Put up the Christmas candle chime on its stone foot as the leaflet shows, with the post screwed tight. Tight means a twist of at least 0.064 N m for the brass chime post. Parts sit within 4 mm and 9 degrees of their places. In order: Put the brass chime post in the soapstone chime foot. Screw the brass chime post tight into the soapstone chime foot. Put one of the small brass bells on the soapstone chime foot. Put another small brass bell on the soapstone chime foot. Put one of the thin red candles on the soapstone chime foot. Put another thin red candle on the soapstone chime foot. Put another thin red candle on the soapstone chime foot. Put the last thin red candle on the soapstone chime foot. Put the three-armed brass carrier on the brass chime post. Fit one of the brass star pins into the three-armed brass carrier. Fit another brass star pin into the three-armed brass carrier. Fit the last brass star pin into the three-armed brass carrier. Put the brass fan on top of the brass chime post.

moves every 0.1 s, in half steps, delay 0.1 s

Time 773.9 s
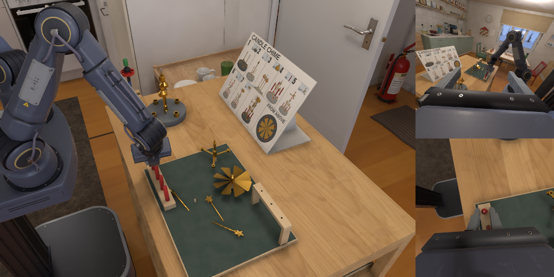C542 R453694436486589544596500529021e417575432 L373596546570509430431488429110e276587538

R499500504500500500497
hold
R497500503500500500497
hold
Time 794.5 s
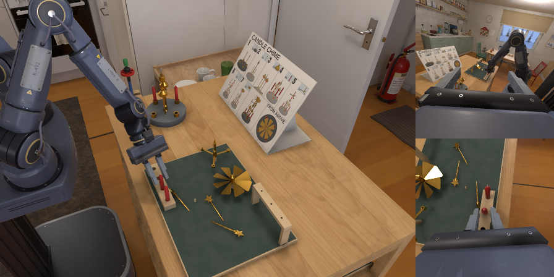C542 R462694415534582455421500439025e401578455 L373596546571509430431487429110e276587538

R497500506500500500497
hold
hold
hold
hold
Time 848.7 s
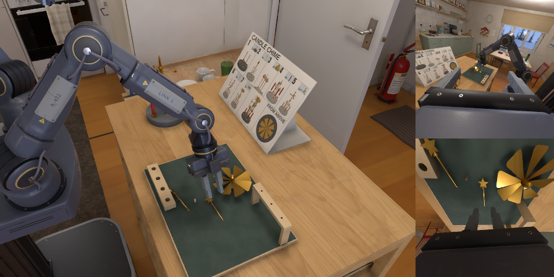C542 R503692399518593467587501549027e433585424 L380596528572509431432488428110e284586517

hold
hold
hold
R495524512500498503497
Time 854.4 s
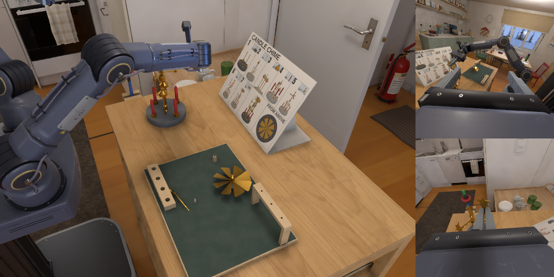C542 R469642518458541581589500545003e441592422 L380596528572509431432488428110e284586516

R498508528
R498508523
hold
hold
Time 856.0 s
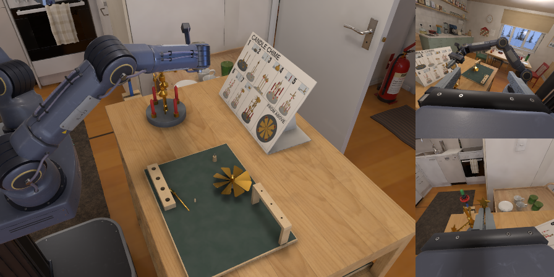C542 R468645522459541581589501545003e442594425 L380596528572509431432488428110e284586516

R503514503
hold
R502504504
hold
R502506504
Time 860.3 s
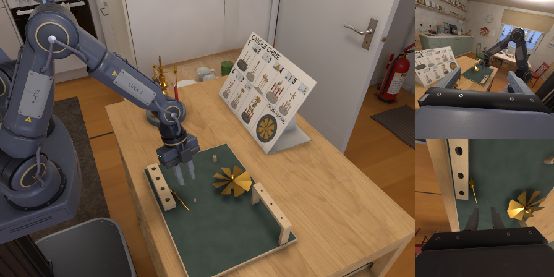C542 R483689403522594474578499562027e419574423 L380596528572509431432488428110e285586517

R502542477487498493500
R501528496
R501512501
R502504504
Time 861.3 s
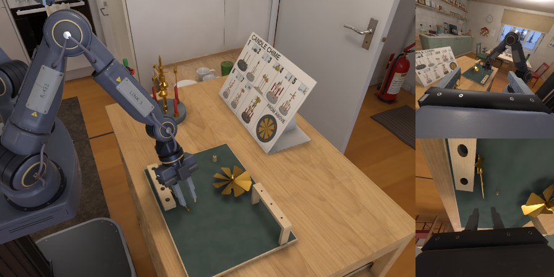C542 R483696397527590466578500563027e421579429 L380596528572509431432488428110e284586517

hold
R502502504
hold
R499514507500500500497
R495532512501502501500
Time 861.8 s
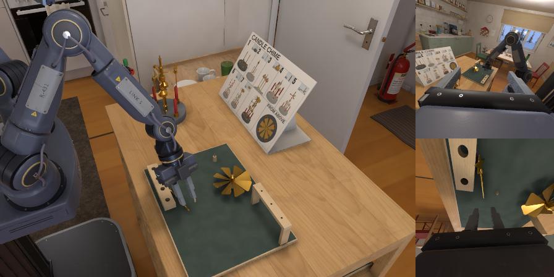C542 R483696397527590467578500563027e421579429 L380596528572509431432488428110e284586517

R493542513
R495540509500502500497
R497534506
R499532504
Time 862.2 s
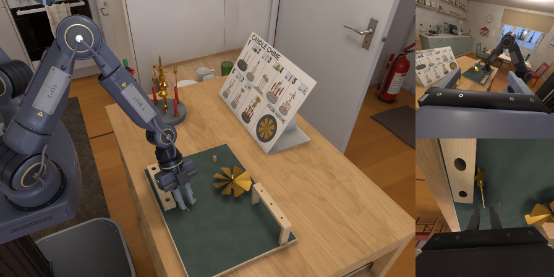C542 R482705398527590466578500562021e425585435 L380596528572509431432488428110e284586517

R500524506
hold
R500508506501500501500
R500508506501500501497
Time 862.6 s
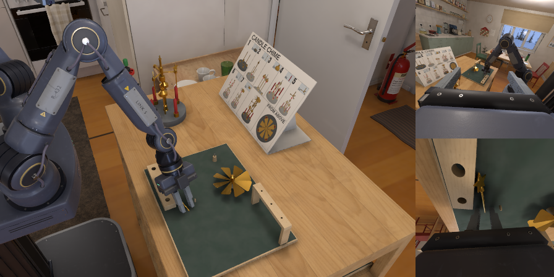C542 R482707398526590466579500562021e426587436 L380596528572509431432488428110e284586517

hold
hold
R502508507500500500497
hold
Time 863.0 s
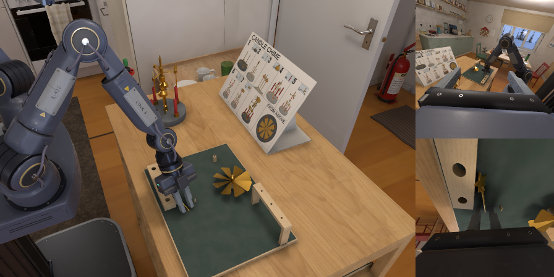C542 R482707398526590466579500562016e426587436 L380596527572509431432488428110e285586517

R502508507501500501497
hold
R502508504500500500497
hold
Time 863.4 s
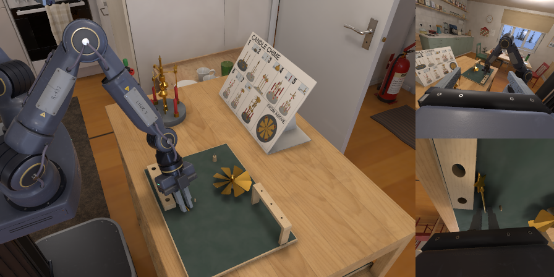C542 R482707398526590466579500562010e426587436 L380596528572509431432488428110e285586517

R502508504501500501497
hold
R502508504500498500497
hold
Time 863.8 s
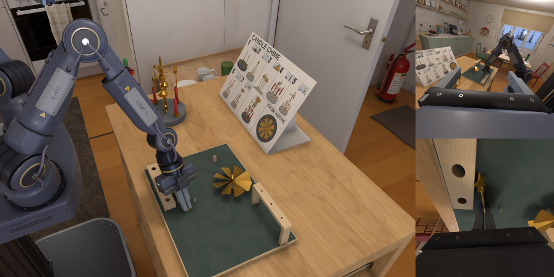C542 R482707399526591467579500562003e427586435 L380596528572509431432488428110e285586517

R502508504500500500500
hold
hold
R503490500500500500507
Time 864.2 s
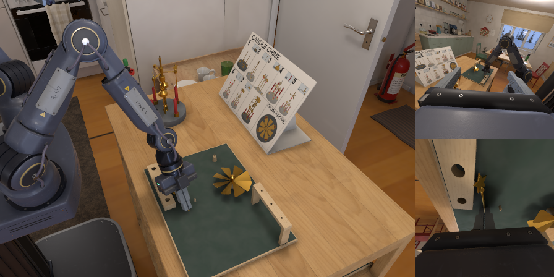C542 R482707399526590466579500562002e426587436 L380596528572509431432488428110e285586517

R510474493
R522464476
R532466459
R540474442497500500500
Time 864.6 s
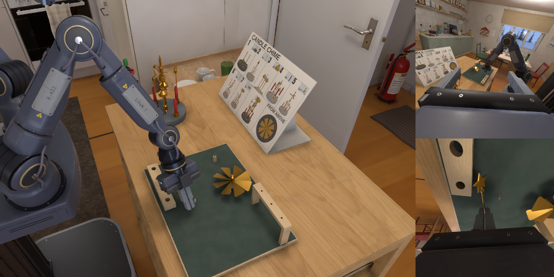C542 R485701394526591467579500562003e426583431 L380596528571509431432488428110e285586517

R545484430494502497500
R542494427494504495500
R536504438496502496500
R521520465497500497500
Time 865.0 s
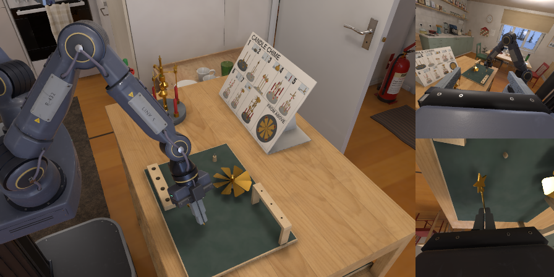C542 R495698378528589463580500560003e431582422 L380596528572509431432488428110e284586517

R507532490
R500524503
hold
hold
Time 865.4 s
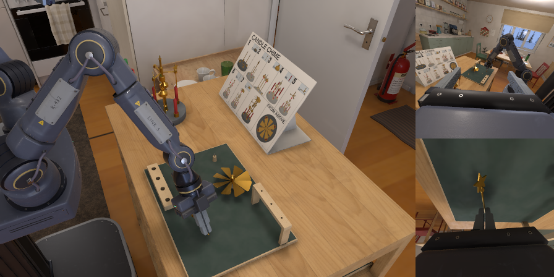C542 R497702375529588463580500561003e436586421 L380596528572509431432488428110e284586517

hold
R500514506499500501500
R500524506
R500526506
R500524506499500501523
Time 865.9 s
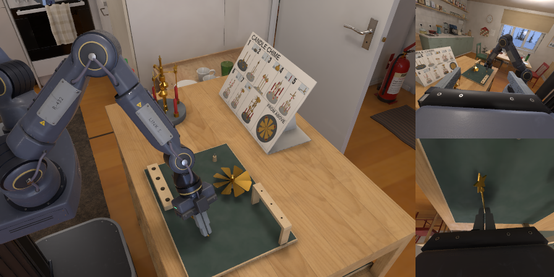C542 R497704375528588462580500560003e437588422 L380596528572509431432488428110e284586517

R500516506
R497508506
hold
hold
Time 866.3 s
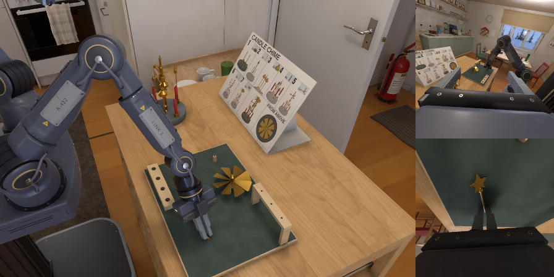C542 R496707375528588462580501560014e439590423 L380596528572509431432488428110e284586517

hold
hold
hold
R500486506
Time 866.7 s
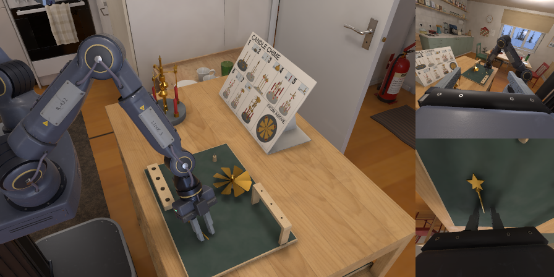C542 R496707375528588462580501560026e438590423 L380596528572509431432488428110e285586517

R499466507
R491452516499500499500
R483452528496500496500
R473456541491500495500
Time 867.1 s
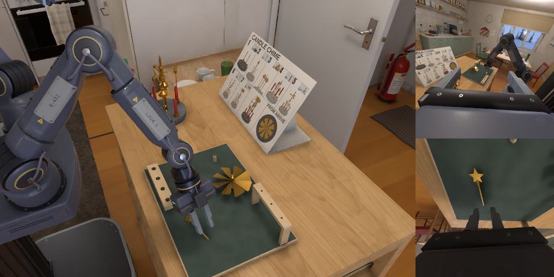C542 R495698377529588461580500560026e434585423 L380596527571509431432488428110e284586517

R469468548488500495500
R477498536
R491524519496502499500
R500524506
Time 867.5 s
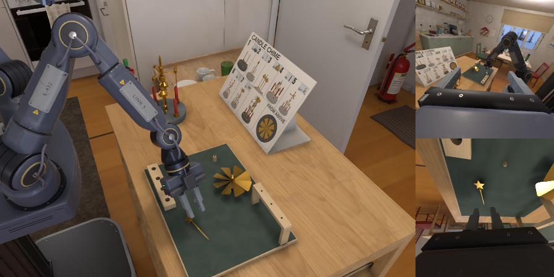C542 R490694384532584456580501560026e423583434 L380596528572509431432488428110e285586517

R500510506500500500500
R499502504
hold
hold
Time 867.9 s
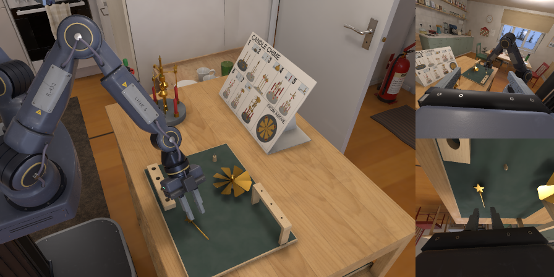C542 R490696384532584456580500560026e424585436 L380596527571509431432488428110e285586517

hold
R497522500500494500497
R494540497500488500500
R494542497500490500500
R497538500501494501497
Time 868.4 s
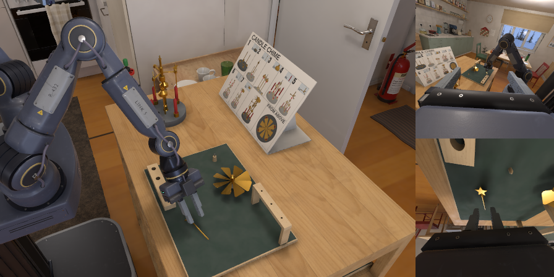C542 R489700383534584457577500563023e426588437 L380596528572509431432488428110e284586517

R497534503501496501496
R499528504
R499518504
R500508506
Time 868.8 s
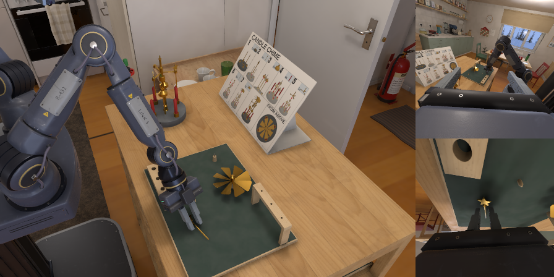C542 R489707383536584459575500566019e430593439 L380596528572509431432488428110e284586517

hold
R502508504500500500497
hold
R503508506500500500497
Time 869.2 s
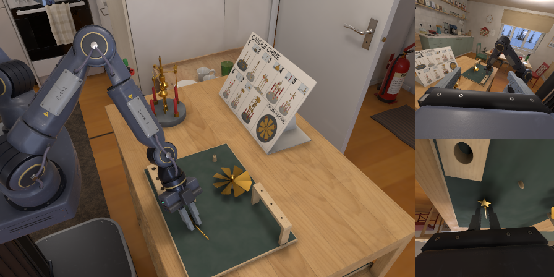C542 R488707383536584459575500566016e430593439 L380596528572509431432488428110e285586517

hold
R503508506500500500497
hold
R503508506501500501497
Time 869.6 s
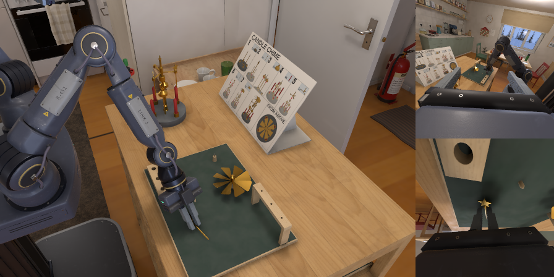C542 R488707383536584458575500566011e430593440 L380596528572509431432488428110e285586517

hold
R502508504500500500497
hold
hold
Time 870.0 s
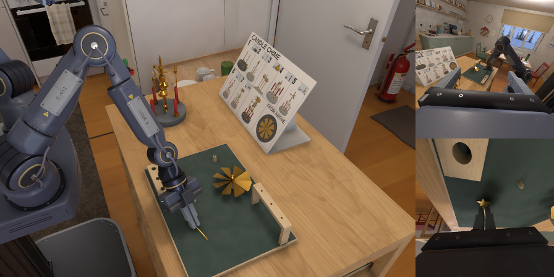C542 R488707383536584459575500566003e430593440 L380596527572509431432488428110e285586517

hold
R499486507
R495462512501500501507
R485438522
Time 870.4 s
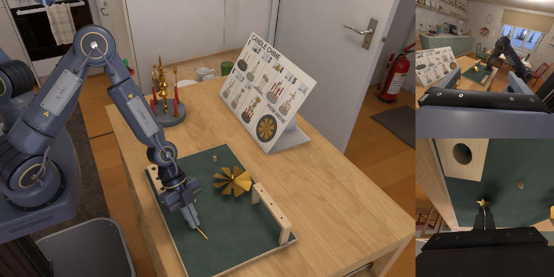C542 R488705383536584459575500566003e429592439 L380596528572509431432488428110e285586517

R476428532499498501500e464438451
R471428544497492503500e455436448
R468428549496484507500e452436437
R466440561495464517500e457440420
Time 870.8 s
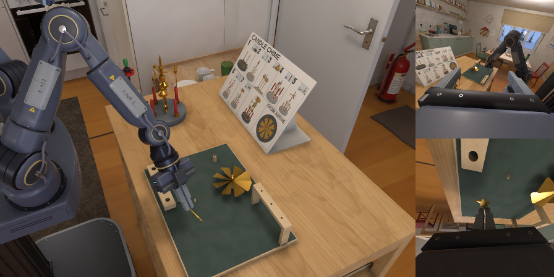C542 R484690389536584460573501568003e415578435 L380596528571509431432488428110e284586517

R463452572493444526500e466444401
R461458578493436529500
R460458580493434531500
R461460578491434530500
